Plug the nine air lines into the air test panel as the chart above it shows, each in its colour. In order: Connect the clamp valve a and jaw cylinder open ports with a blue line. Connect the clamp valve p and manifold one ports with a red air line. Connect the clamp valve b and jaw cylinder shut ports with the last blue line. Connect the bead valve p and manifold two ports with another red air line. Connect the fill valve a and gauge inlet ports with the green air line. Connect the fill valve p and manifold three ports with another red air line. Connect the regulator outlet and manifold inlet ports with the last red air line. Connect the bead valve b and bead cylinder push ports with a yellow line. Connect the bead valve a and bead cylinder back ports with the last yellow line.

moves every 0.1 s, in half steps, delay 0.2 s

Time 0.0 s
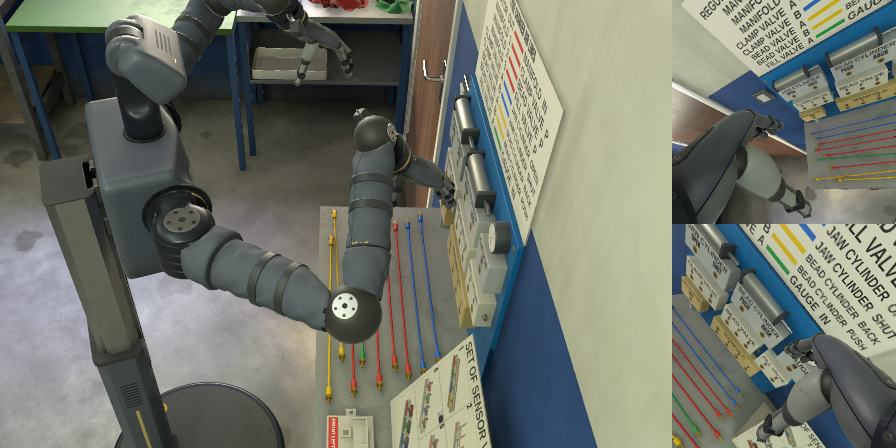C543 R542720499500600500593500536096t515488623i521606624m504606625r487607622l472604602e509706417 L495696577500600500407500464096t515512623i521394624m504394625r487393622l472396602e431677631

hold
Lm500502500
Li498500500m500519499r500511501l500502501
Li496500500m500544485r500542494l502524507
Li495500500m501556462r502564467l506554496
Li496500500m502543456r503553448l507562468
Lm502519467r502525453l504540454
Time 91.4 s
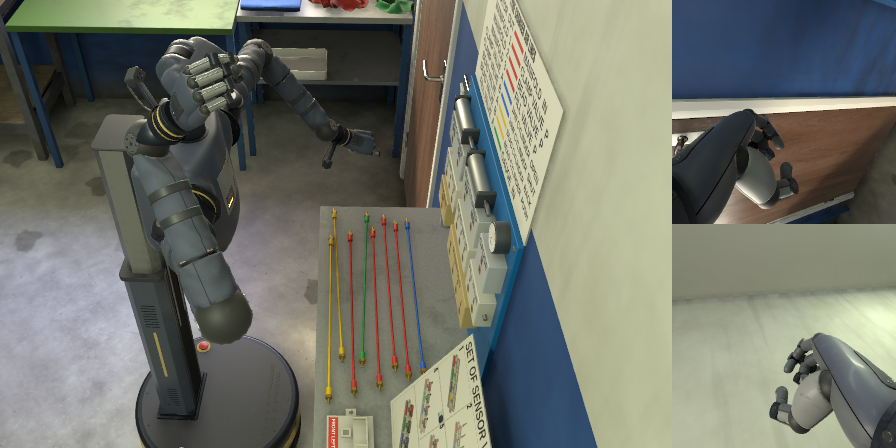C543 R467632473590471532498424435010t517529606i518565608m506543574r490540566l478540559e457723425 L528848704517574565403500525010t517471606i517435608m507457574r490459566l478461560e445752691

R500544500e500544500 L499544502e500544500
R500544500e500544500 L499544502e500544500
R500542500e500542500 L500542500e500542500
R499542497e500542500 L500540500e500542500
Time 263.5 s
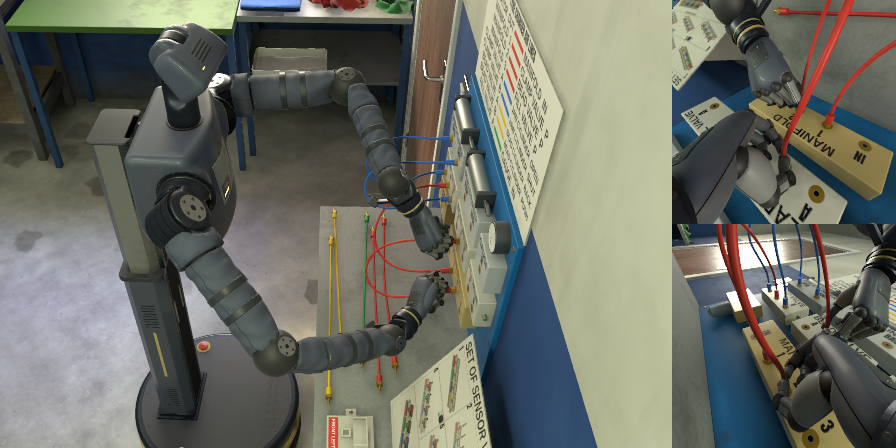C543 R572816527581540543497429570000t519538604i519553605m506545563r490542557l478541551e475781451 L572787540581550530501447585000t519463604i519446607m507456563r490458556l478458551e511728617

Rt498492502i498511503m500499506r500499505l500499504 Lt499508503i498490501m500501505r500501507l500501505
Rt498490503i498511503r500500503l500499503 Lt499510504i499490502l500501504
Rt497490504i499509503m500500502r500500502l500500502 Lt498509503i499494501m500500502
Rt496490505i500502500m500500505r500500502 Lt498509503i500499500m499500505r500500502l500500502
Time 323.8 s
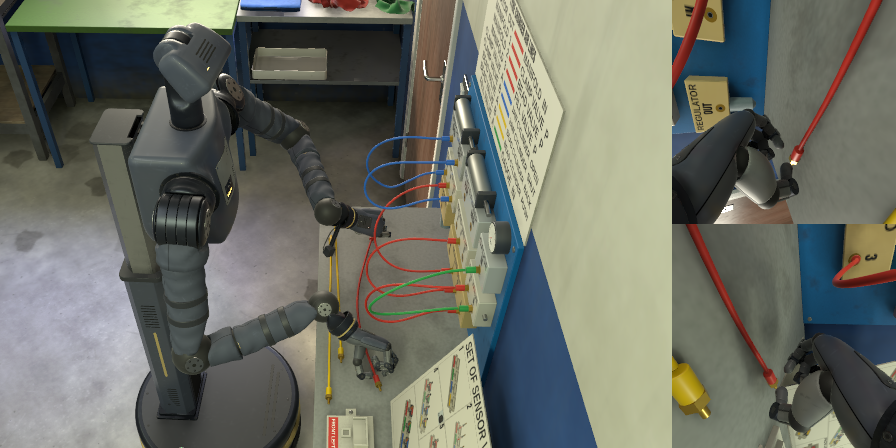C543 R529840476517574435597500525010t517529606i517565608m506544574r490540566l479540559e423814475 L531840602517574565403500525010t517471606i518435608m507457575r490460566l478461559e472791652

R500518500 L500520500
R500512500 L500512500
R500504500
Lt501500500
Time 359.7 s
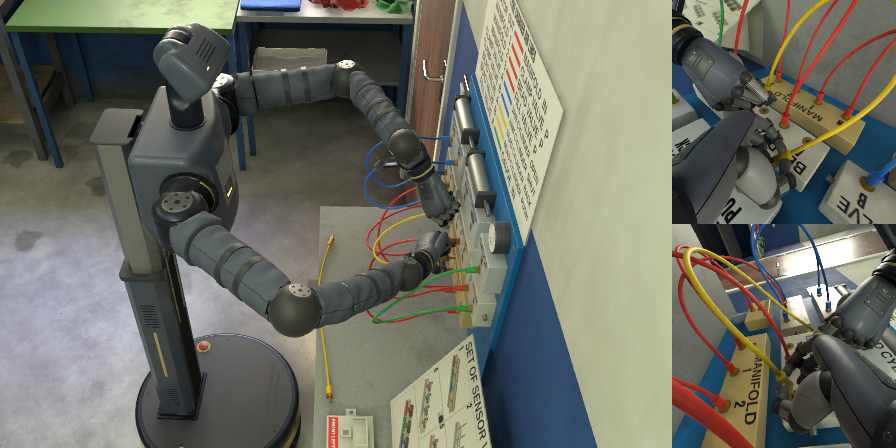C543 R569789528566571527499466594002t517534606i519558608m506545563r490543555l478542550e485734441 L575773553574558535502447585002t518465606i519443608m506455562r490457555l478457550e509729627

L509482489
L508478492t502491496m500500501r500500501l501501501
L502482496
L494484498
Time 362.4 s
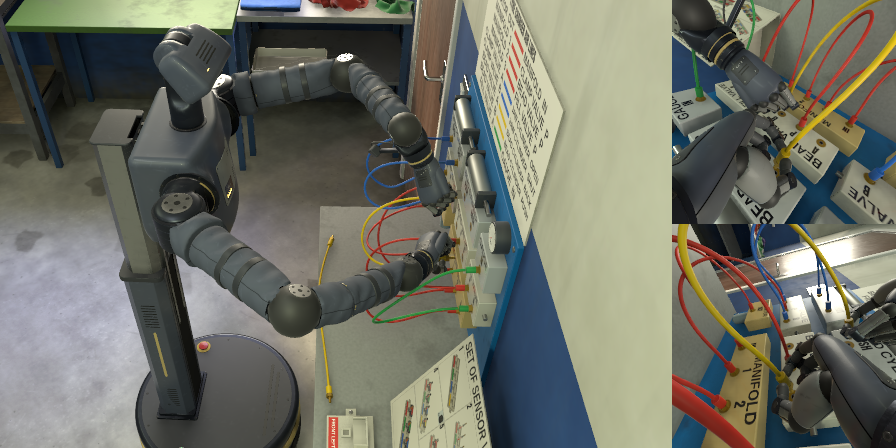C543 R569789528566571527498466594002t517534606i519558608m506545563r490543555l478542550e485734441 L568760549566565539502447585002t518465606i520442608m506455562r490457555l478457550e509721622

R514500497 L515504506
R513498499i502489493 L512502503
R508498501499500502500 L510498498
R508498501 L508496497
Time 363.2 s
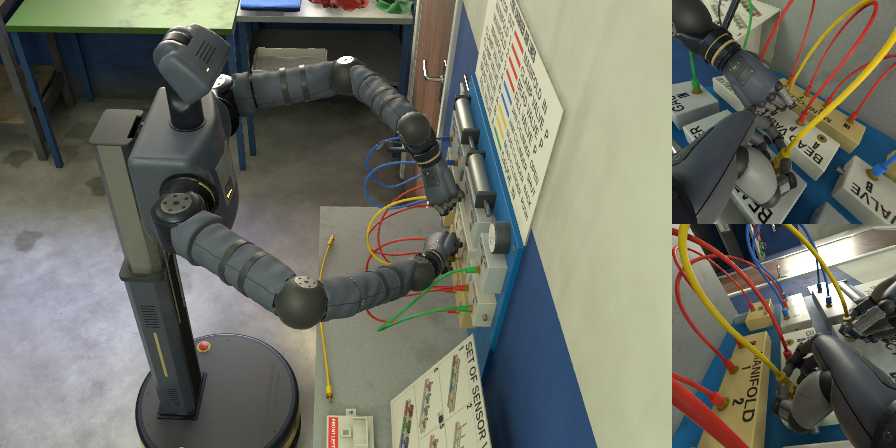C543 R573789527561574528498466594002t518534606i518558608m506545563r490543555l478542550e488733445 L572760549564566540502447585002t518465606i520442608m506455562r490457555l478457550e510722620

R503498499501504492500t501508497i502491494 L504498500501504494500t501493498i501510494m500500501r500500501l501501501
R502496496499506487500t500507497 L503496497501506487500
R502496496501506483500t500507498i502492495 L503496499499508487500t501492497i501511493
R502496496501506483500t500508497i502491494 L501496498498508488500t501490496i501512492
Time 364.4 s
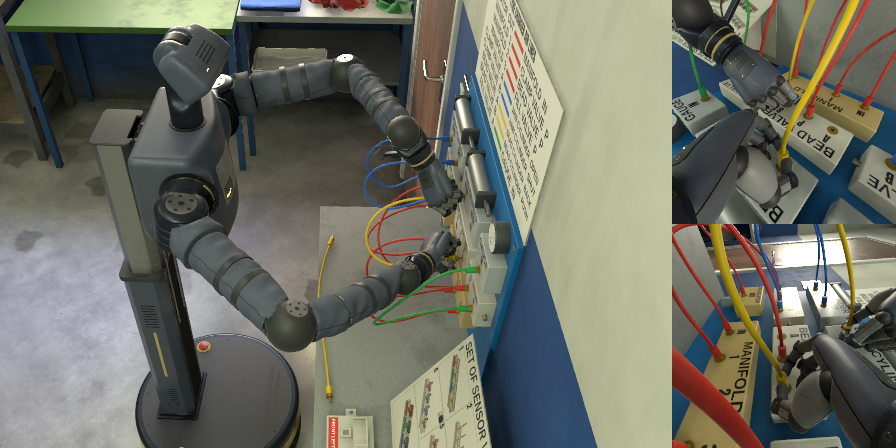C543 R574787527577559523498466594003t518534607i520558608m506545563r490543555l478542550e483744440 L574759548577555532502447585002t520466607i518442608m506455562r490457556l478458551e509723624

Rt501510495i502490494
Rt501512494i502489493
R504500500t502515493i503487492 L505498504
R506500501t502516492i503485491 L507498503
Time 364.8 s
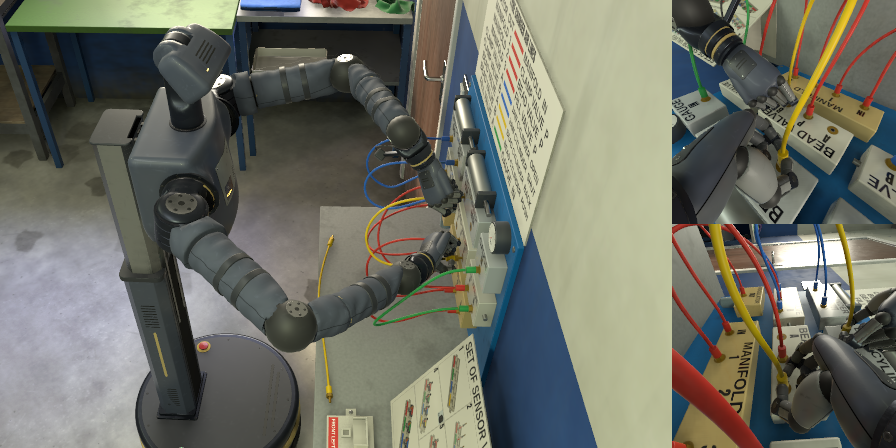C543 R574787527578559523498466594003t518533607i519558607m506545563r490543555l478542550e483744440 L574759548577555532502447585002t520466607i518442608m506455562r490457556l478458551e509723624

R511498500 L511500505
R513500501t501516491 L514500504
R515500500t501509495i502491495 L515498505t499492497i502509495
R511502500500500500500t500501500i500499500 Lt500499500i500501500
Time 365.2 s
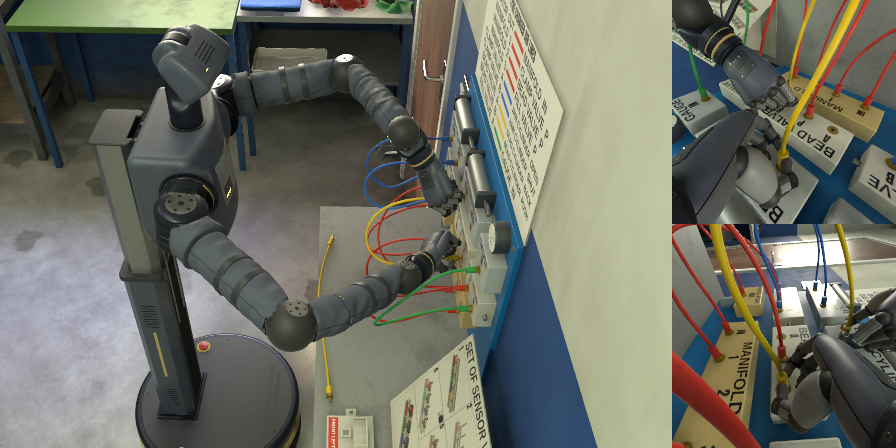C543 R575787527577559523498466594003t518533607i519557607m506545563r490543555l478542550e484744441 L574759548577555532502447585002t520466607i518442608m506455562r490457556l478458551e509723624

Rt499498500i499501500 Lt500501500i500499500
R506502501t499497500i499503500 Lt500503501i499497500
Rt499495502i499504500 Lt500504500i500496499
Rt500497500 Li500497500
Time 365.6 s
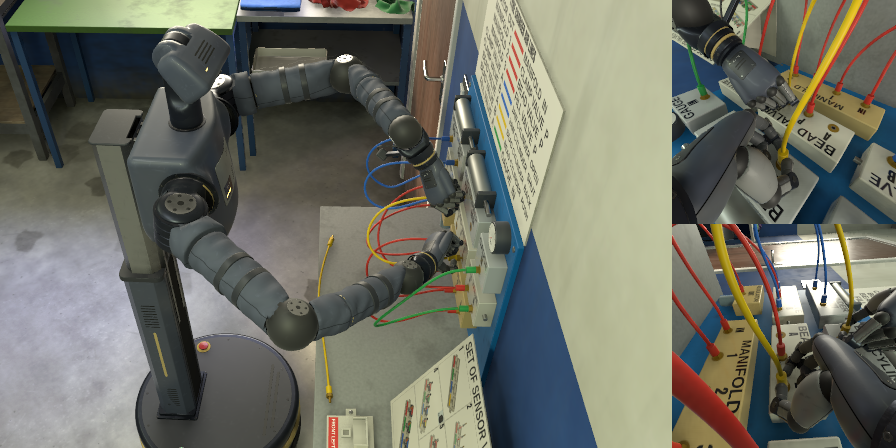C543 R576787527578558523498466594004t519532607i518558608m506545563r490543555l478542550e484744441 L575759548577554532502447585004t520467607i518441608m506455562r490457556l478458551e509723624

Rt500499500i500503500m500499505r500499502l501498502 Li500497500m500500501r500501501l500500501
Ri500502500m500499506r500498506l501497504 L497500501t498500500m500501505r500502503l500500503
R490500502499500497500m500500506r500498504l500498504 L492500499499502497500m500502507r500501503l500501503
R479504504499502491500m500500506r500498506l500499506 L481502498499504493500m500502508r500502506l501502505
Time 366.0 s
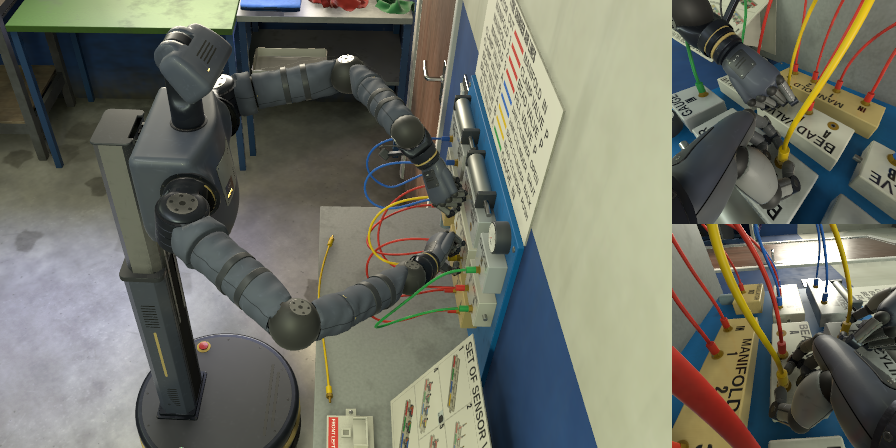C543 R577787527578559523498466594009t518529607i518562608m506544565r490543556l478541551e485744442 L576759548577554533502447585009t520470607i518437608m506455563r490457557l478459551e509723624

R471506503500504489500m500500505r500500504 L475504498499504491500m500500506r500501505l500501503
R472502499m500500504l501499504 L472502499t499500499m500500505r500500504l500500503
R480498500r500500502l501500502 L478500499r500500502l500500502
R491500501m500500501r500500502 Lr500500502
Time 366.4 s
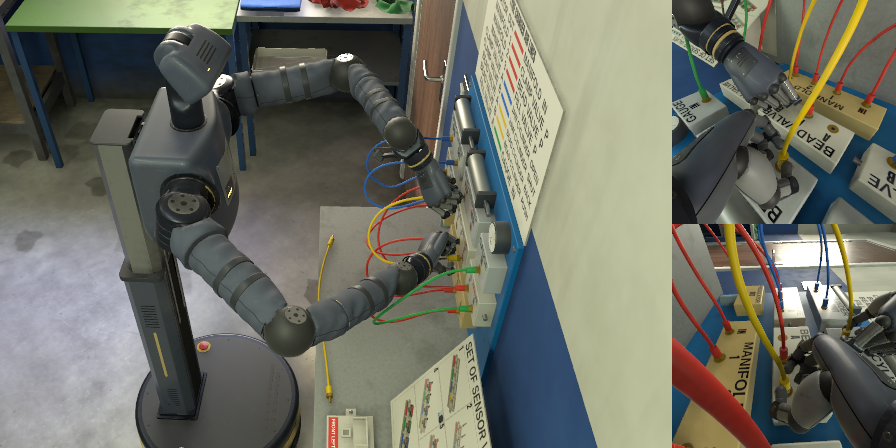C543 R572788527581555522498466594009t518530607i518563608m506544572r490541563l478539558e481748439 L572759548580551530501447585009t518470607i518436608m506457572r490460563l478460556e509723627

Rl500500501
Rm500500501r500499501 Lr500500502l501500501
R500500500t499506499i500495500r500499501 Lt500495500i500505500l501501502
hold
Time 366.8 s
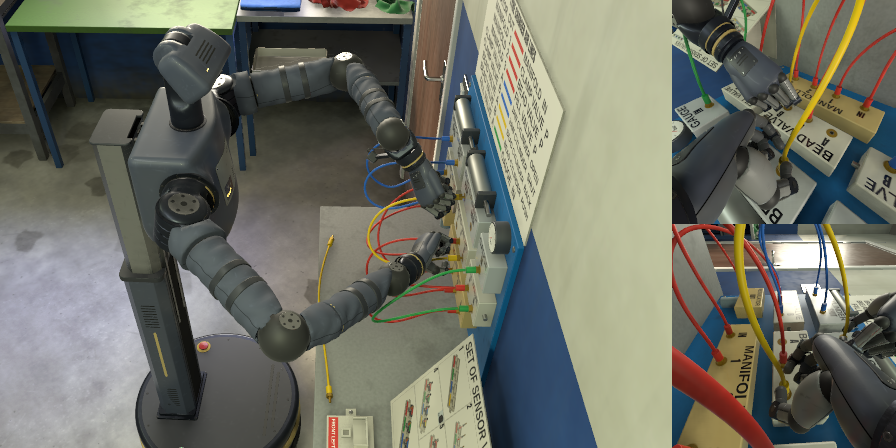C543 R570788527581554522498466594009t518529607i518563608m506544574r490541565l479539559e480748438 L570759548580551530501447585008t518470606i518436608m506457574r490459565l478460558e509723627

Li500505500
Rt500499499i500499499 Lt500503500i500501500
Rt501502498i501496498m500500498r500500499l501500499 Lt500499498i501504498m500500499r500500499l500500499
Rt500499500i500498500m499500500r500501500l501500500 Lt500501500i500503500m500499500r500501500l500499500
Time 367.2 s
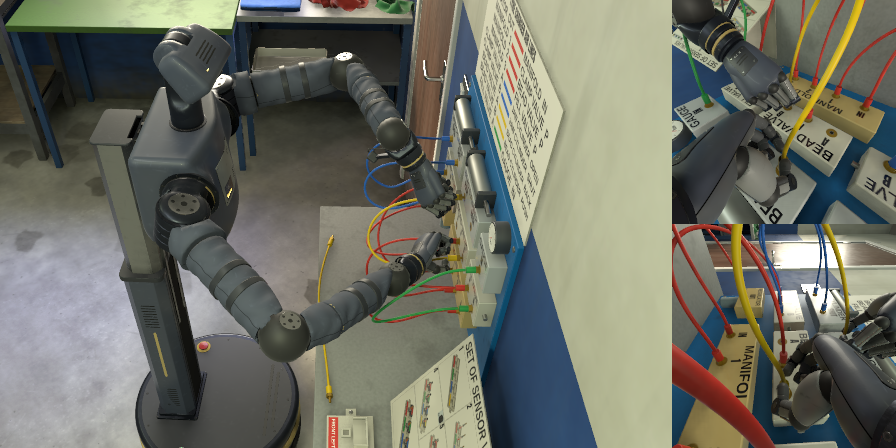C543 R570788527581554522498466594002t517535606i518559608m506544574r490540566l478539560e480749438 L570759548580551530501447585002t518466606i518441608m506457574r490459566l479461560e509723627

Rt500503501r500500501 Lt500497500
Rt500501500i500499500m500500501r500500501 Lt500497501
Rt501510495i502491495m500500498r500500498l500500498 Lt500493498i501506497m500500499r500500499l500500499
Rt500500499i500499500m500500501r500500499l499500500 Lt502487493i503512492m500500497r500500497l500500497
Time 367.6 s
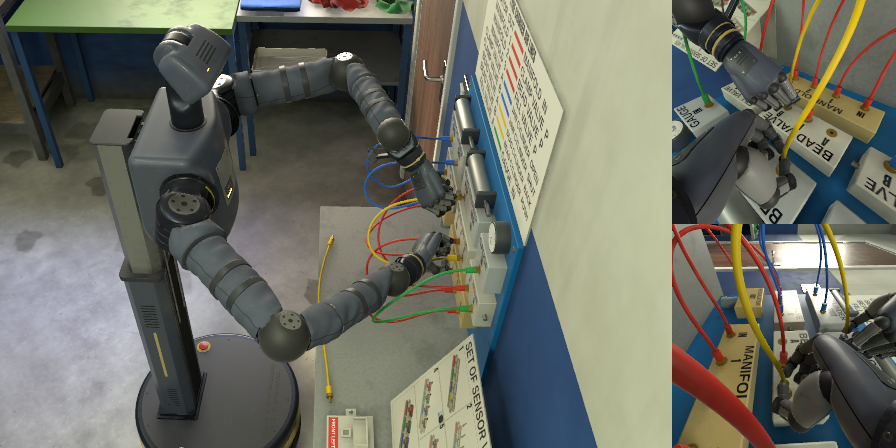C543 R570788527581554522498466594000t518536606i518557608m506543574r490540566l479539559e480749438 L570759548580551530501447585000t518465606i518443608m506456574r490460566l479460560e509723627

Rt501505498i501495498m500500498r500500498l500500499 Lt502487492i503514491l501500497
Rt500508496i501493496m500500497r500500497l501500497 Lt501492496i502509496m500500497r500500497
R501498498i501493496l501501497 L502498501t500497499i501504499m500500497r500500497l501499498
R507498499t500507497i501494497m500500497r500500497 L509498499t500498499i500503499m500500497l500500498
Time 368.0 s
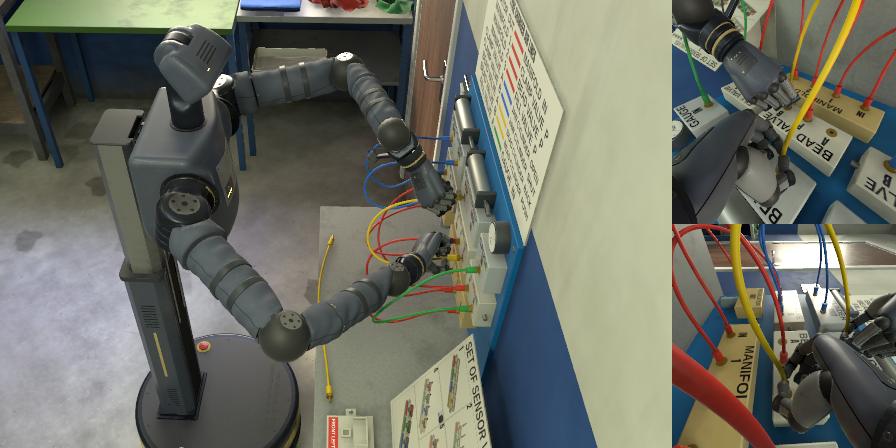C543 R571788527581554522498466594000t518537605i519554606m506543572r490540564l479539558e480749438 L571759548580551530501447585000t518462605i519445607m507456571r490460563l479460557e509723627

R512500498t500505498i501495498m500500497r500500497l500501498 L517498501t499498499m500500497r500500497l500500498
R516502498t500503499i501497499m500500497l500500498 L524498504i500503499m500500497r500500497l500500498
R523502497m500500497r500500497l500501498 L531502505m500500497r500499498l500500498
R528504497t499502500i500498500m500500497r500501497l500501498 L533504505m500499498l500499498
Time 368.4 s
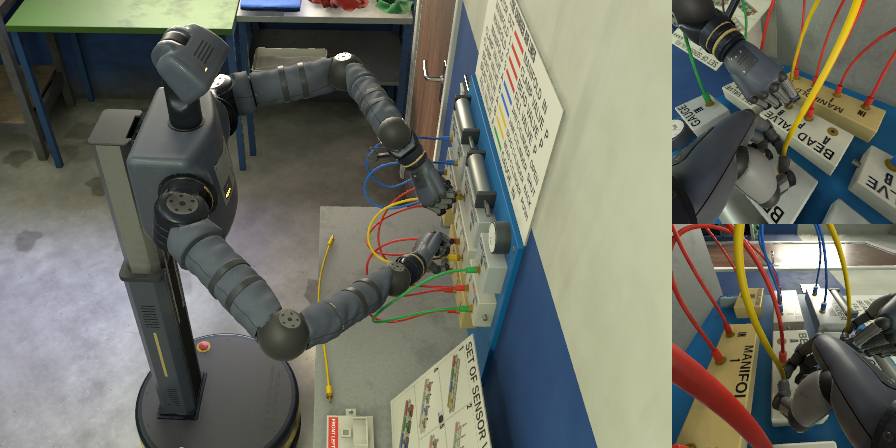C543 R571787527581554522497466594000t519538605i519554606m506544568r490540560l479540555e481749439 L571758548581551530502447585000t519463605i519446606m507456567r490460560l479460554e509723626

R530504496m500501498r500501498 L534504506500500500500t499495499i500505499m500499498r500499499e500492496
R532506496t499502500 L534504506i501505499m500499498r500499498l500499498e499490497
R534506497t499503500i500497500m500501499r499501499l500500499 Lt500494499i501506499e501498498
Rm500501499 L534506508l500499499
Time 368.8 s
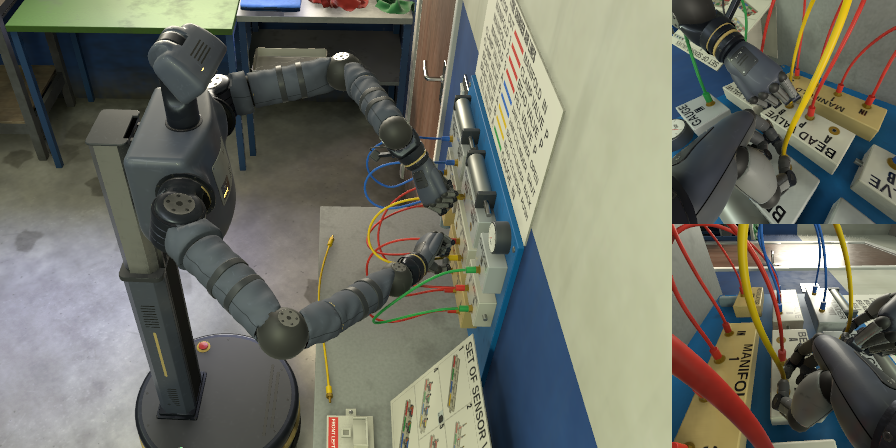C543 R572787527581554522497466594000t519538605i519554606m506544565r490541558l479541553e481749440 L572758547581551530502447585000t519463604i519446606m507455564r490459558l479459552e509722626

Rm500500498l500501499 Lt499494499i500506498m500500499r499499499
Rr500501499 L529506508
R524506495m500500499 L525506507r499499499
R517504496r500501499 L519506506r500499499
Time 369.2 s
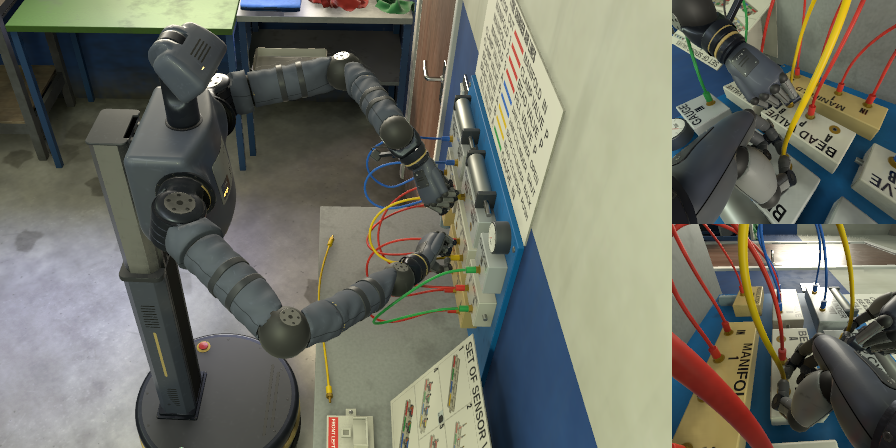C543 R573787527581554523497466594000t519538604i519554606m506545563r490542557l478542552e482749440 L572758548581551530502447585000t519463604i519446606m507455563r490458557l478458551e509723626

R514504497t499502500i500498500m500500501r500501500 L515506505t500495499i501505499m500500501r500499500
Rt499498501i500503501m500498503r500498502l501498502 L515506505t499500500i500499500m500501504r500500503l501502502
Rt499494502i499509502m500500506r500498506l501497504 Lt499506503i499492501m500503506r500502508l501503504
Rt499491503i499511501m500499506r500497506l501498507 Lt499508502i498490502m500502509r500501506l501502507
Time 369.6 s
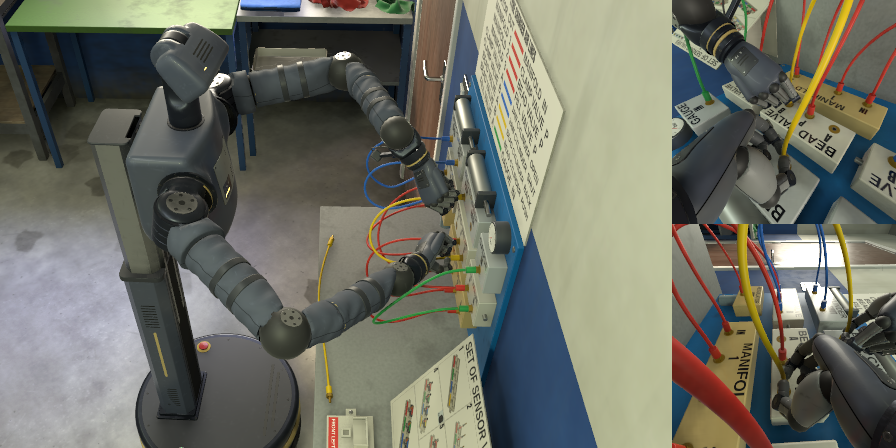C543 R572787527581554522497466594000t519538605i519554606m506544564r490542557l478542552e482749440 L572758548581551530502447585000t519463604i519446606m507455564r490458557l478458552e509723626

R514504497t498491504i498510502m500500506r500499507l500499506 Lt499509503i498490502m500501507r500501503l500501506
Rt498491504m500500506 Lt498509503m499499505r500500502
Rt497491503i500501500r500500502 Lt497509504i500498500r500500502
Rt496491503r500501501 Lt498505502r500500502
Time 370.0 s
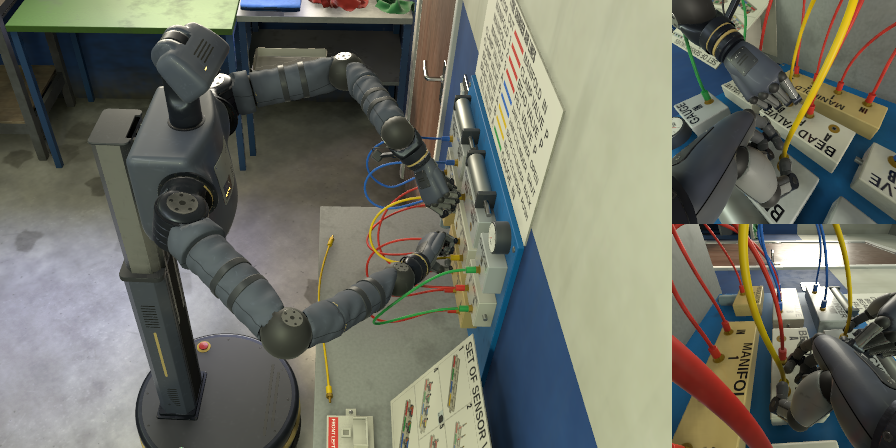C543 R573787527581554522497466594006t520533605i517565608m506543572r490540565l479539559e482749440 L573758548581551530502447585008t519469605i517435608m507457573r490459563l479461559e509723626

Rt497494502i500499500m500500501 Lt500499500i500501500r500500502
Rt500501500
Rt501504499
hold
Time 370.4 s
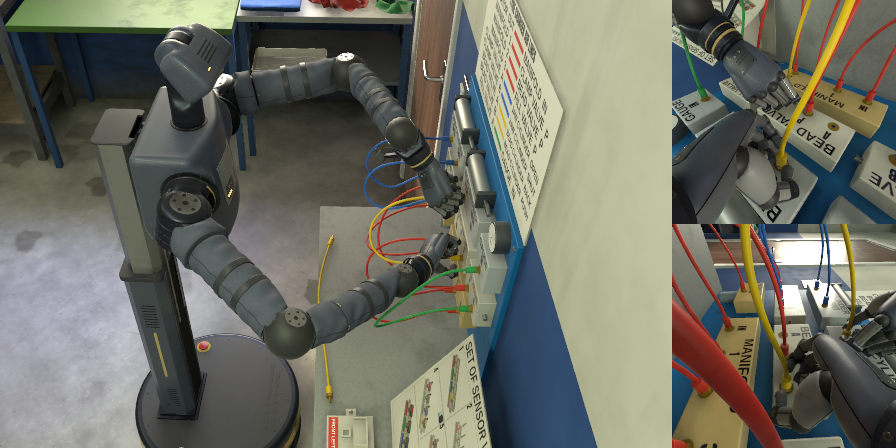C543 R575788527581555522498466594014t516525607i518565608m506544574r490540566l478539559e482749440 L575759548580551530502447585012t517472607i518435608m506457574r490459565l478461559e509723626

hold
hold
R478488495499506502500 L479488493498494499500
R452474490498514504500 L451474488494488498500
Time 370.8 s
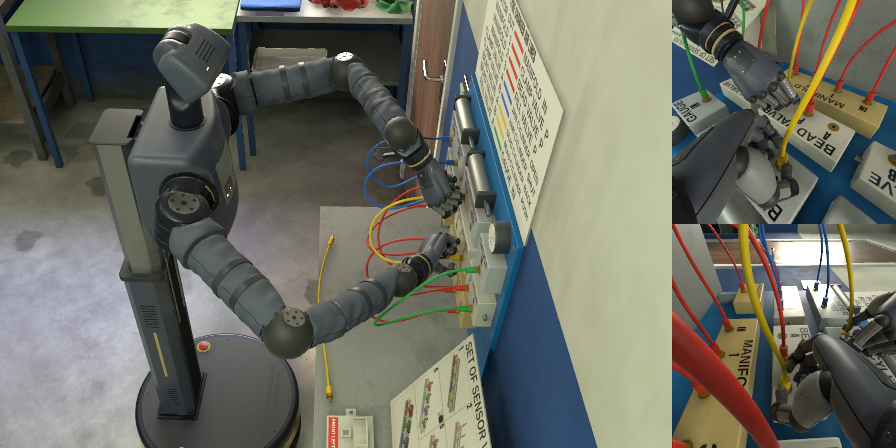C543 R574788527581554522498466594010t517529606i517565608m506544574r490541566l478539559e482749440 L574759548581551530502447585011t517472607i517435608m506457574r490459566l478461559e509723626

R425472483498520506500 L421472492491482496500
R407484477497522507500 L403478502491478496500
R403496478499524508500 L397486512491476496500
R405504479499524508500 L397494517491476496500e494480508
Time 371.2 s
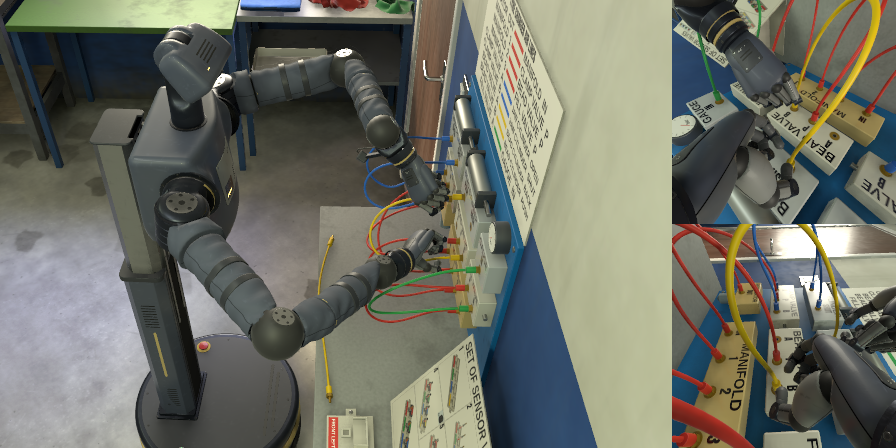C543 R560784523581558511511467594010t517529606i517565608m506544574r490541566l478539559e475741432 L560754547578551537490452587011t517471607i517435608m506457574r490459566l478461559e508719627

R407516479497526507500 L400506520490474498500e496484505
R408526480497528507500 L401514523490472498500e499490497
R412544486498528510500 L404528526488470497500
R418558493498530510500e502536505 L411540529488470497500
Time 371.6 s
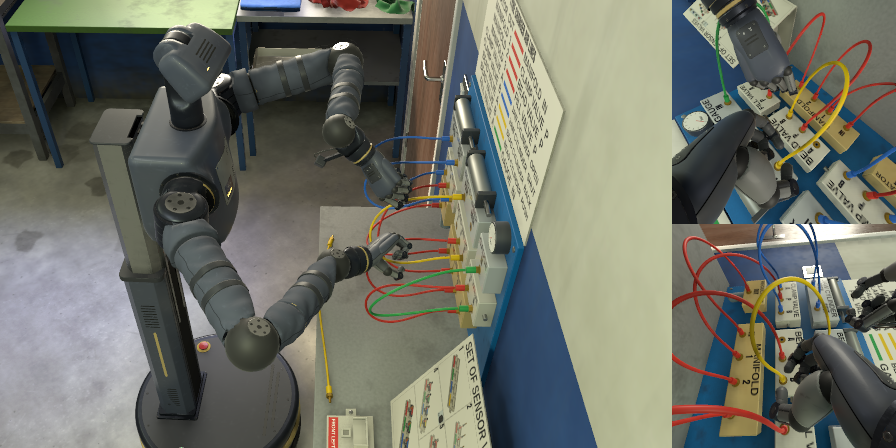C543 R540787517578562494531470590010t517529606i517565608m506544574r490541566l478539559e465742426 L538755551572552546473459587011t517471607i517435608m506457574r490459566l478461559e507717628

R430576500496530509500e522550520 L424556530488470497500
R441586505496530509500e531566533 L435566531488470497500e506500472
R450592509496530509500e534576543 L443574530488472497500e499482467
R454594506496530509500e531580548 L452576531489472495500e505502467
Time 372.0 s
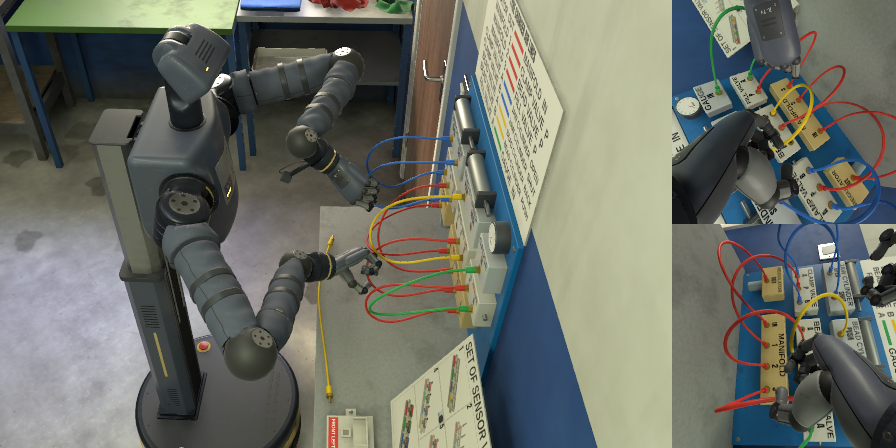C543 R524802516570567477551474582010t517529606i517565608m506544574r490541566l478539559e468752430 L520766558562555555454469583011t517471607i517435608m506457574r490459566l478461559e508719625

R458594501496530509500e522580549 L455580533488470497500e509522465
R461590494496532509500e510574543 L458586536488470497500e506526466
R464580478496532509500e497560532 L463588541486468496500e507522464
R469566461498532510500e487542516 L467588547486468496500e507542475
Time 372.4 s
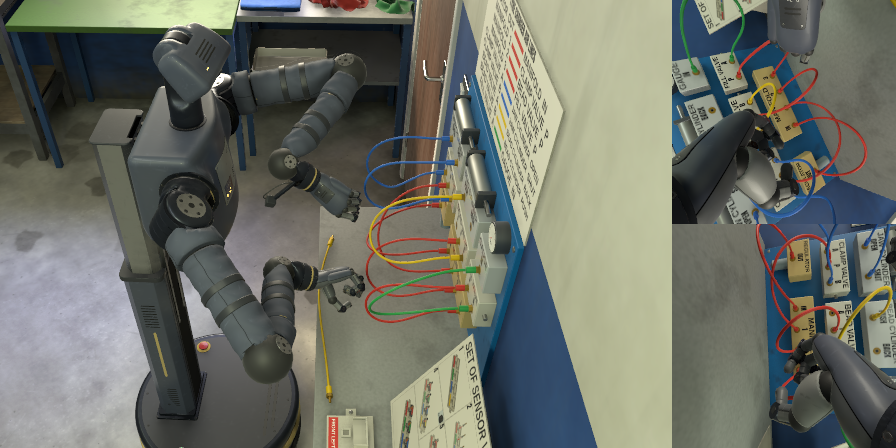C543 R515822515559571461570480569010t517529606i517565608m506544574r490541566l478539559e472769440 L510783565552558562436477574011t517471607i517435608m506457574r490459566l478461559e510721618

R476546440498532510500e478518495 L474586550486468496500e506564496
R481526422496534509500e473498477 L481586555486468496500e504576515
R488508408496532509500e466478463 L490582559486470496500e499572528
R493498401498530510500e461464455 L494580559487470494500e496568535
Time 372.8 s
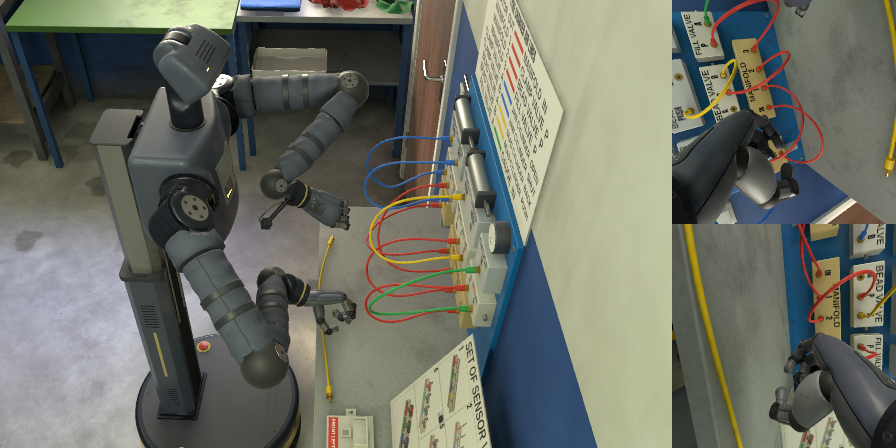C543 R508832503543573447585486550010t517529606i517565608m506544574r490541566l478539559e468773439 L504802576538564567420486559011t517471607i517435608m506457574r490459566l478461559e511733616

R492494398498532510500e458460456 L495582557487470494500e493566536
R486498400496534509500e459464463 L494584554486468496500e490566537
R482506411496532509500e467476475 L493586547486468496500
R479514428496532509500 L492582540487470494500
